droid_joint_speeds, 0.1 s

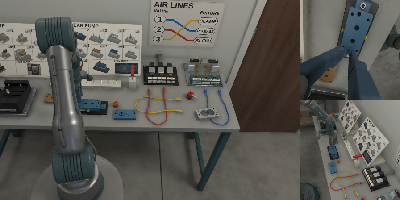R joints -28 32 113 1 35 -80, 465 232 924, -2 0 -100, -96 -30 2, 16. Torso joints 214. Camera -329 -312 1928, 66 14 -73, 27 -96 6

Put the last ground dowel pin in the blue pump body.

[-0.01, -0.17, -0.03, 0.00, 0.20, 0.01, 0.82, 0.000]
